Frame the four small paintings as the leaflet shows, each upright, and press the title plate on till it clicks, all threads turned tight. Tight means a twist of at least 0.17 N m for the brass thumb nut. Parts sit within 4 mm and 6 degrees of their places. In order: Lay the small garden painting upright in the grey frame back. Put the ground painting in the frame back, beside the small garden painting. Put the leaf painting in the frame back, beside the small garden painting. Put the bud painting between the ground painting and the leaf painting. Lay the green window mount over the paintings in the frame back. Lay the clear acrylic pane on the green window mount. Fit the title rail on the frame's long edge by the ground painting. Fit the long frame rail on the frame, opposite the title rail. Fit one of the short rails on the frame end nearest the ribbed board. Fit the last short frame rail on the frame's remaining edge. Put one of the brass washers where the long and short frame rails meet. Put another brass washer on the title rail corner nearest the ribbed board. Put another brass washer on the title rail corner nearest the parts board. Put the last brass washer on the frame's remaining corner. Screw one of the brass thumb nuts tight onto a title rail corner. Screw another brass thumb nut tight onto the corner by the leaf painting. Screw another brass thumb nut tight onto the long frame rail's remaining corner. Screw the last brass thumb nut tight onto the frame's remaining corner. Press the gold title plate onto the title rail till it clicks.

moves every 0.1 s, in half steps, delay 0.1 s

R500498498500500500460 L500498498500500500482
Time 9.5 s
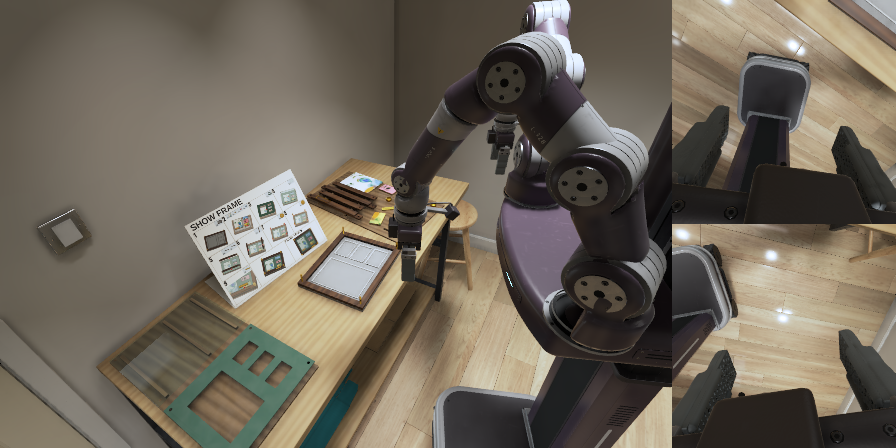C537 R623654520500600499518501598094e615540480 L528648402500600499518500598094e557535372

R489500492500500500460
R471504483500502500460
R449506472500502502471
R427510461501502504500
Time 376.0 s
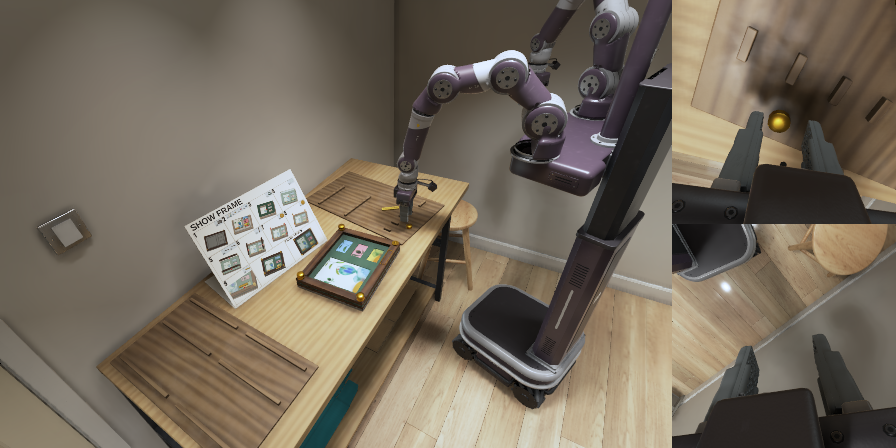C537 R682638608500600500452500588050e697524570 L547702520500600499544500590037e570579512

hold
hold
hold
L511510494500502500500
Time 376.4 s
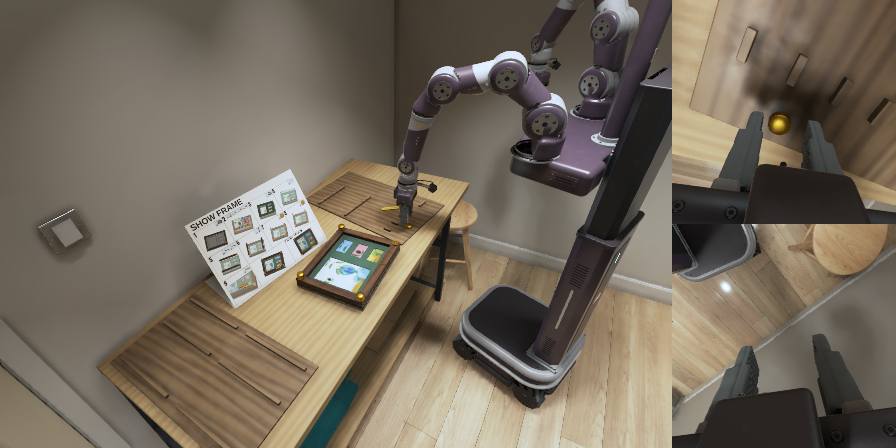C537 R682638608500600500452500588050e697524570 L547703520500600500545500589037e570580511

L518522489
L514530490
L507532493
L504528497
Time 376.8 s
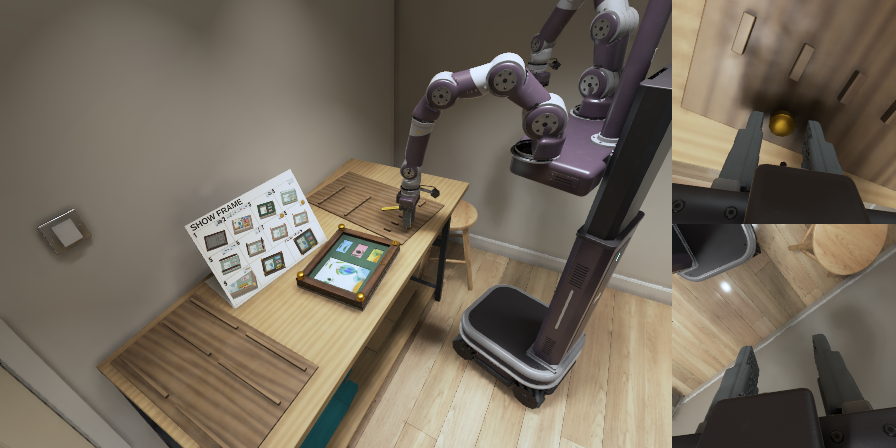C537 R682638608500600500452500588050e697524570 L549707518500600500545500589037e569583511

L502520500
hold
L502500498
hold
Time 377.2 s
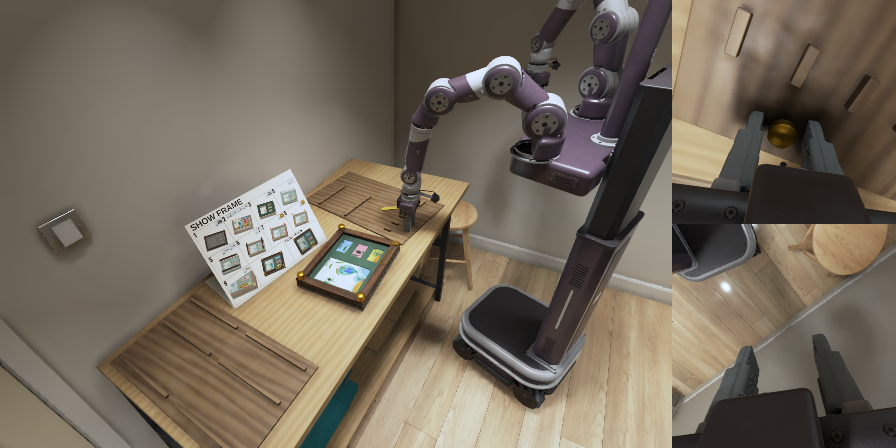C537 R682638608500600500452500588050e697524570 L550712518500600500545500589037e568587511

hold
L502498500500502500478
hold
hold
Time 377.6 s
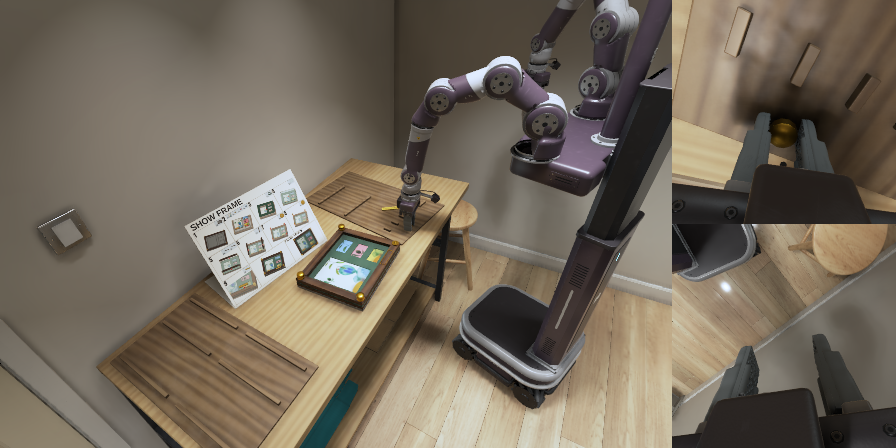C537 R682638608500600500452500588050e697524570 L550712518500600500546500589026e568587511

hold
L500494500
L500478500
L502456498500496502500
L501436494500486500500
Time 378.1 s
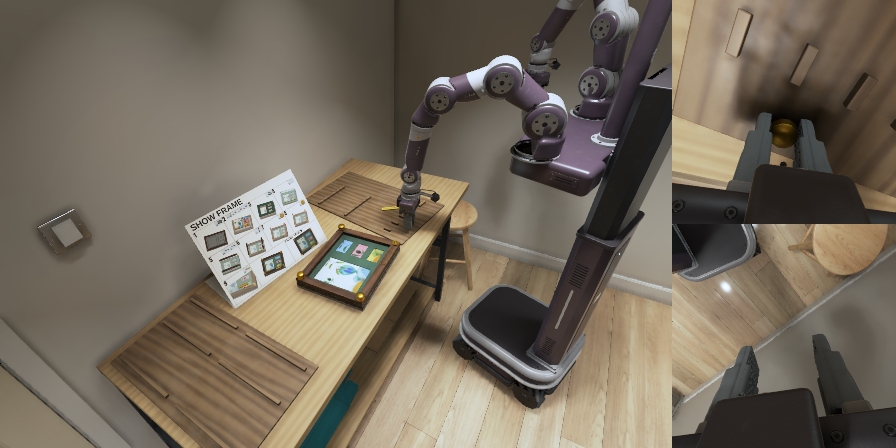C537 R682638608500600500452500588050e697524570 L550710518500600500546500589024e569586511

L500426488500470498500
L495444483500448498500
L492470477500432500500
L491486473500424500500
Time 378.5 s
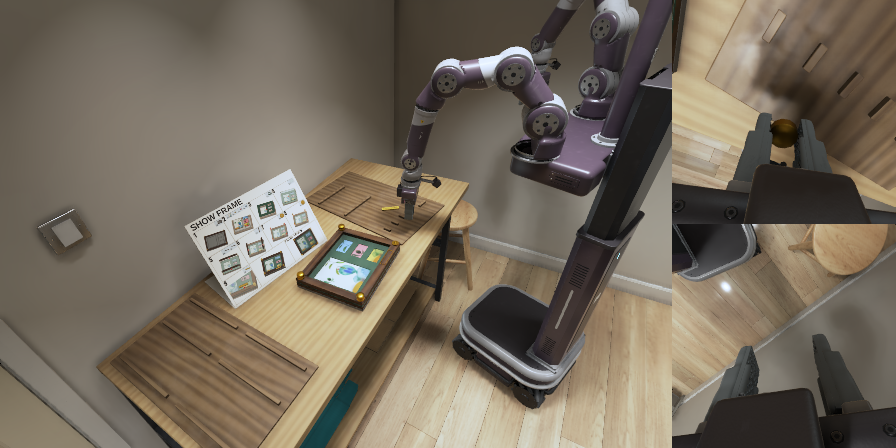C537 R682638608500600500452500587050e697524570 L549698516500600500530500595024e571573508

L491492471500424500500
L491496473500424500500
L491496473500424500500
L491498473500424500500
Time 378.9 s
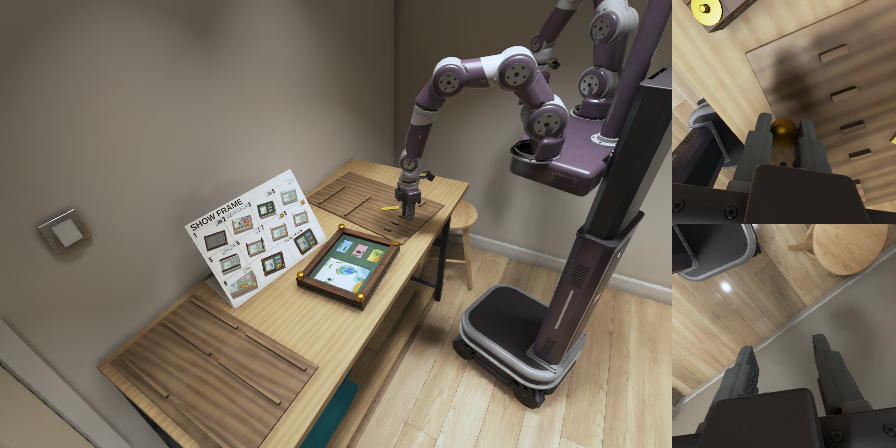C537 R682638608500600500452500587050e697524570 L547695510500600500466500594024e571572504

L491498473500424502500
L491498473500424502500
L492498475500424500500
L491498473500424500500
